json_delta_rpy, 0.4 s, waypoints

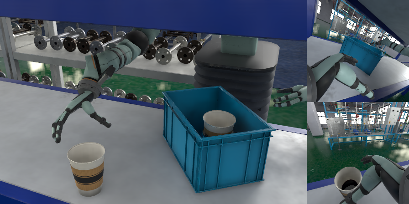R 771 -255 804, 41 56 -72, 80 -59 0, 81, tips 13 -25 95, 18 103 96, 3 103 97. L 289 179 782, -5 -94 -33, -100 5 0, 81, tips 13 10 103, 18 -89 104, 3 -89 105. Camera 1311 151 1187, -84 -35 -41, -38 92 0

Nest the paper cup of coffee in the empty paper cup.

{"right": {"position": {"x": 27.7, "y": 27.0, "z": -37.4}, "rotation": {"roll": -0.2, "pitch": 0.0, "yaw": -0.1}, "thumb": {"thumb_x": 0.0, "thumb_y": -0.4, "thumb_z": -0.1}, "index": {"index_x": 0.1, "index_y": -0.5, "index_z": 0.1}, "middle": {"middle_x": 0.1, "middle_y": -0.4, "middle_z": -0.2}}, "left": {"position": {"x": 0.6, "y": 0.4, "z": -0.2}, "middle": {"middle_x": 0.0, "middle_y": 0.1, "middle_z": 0.0}}}
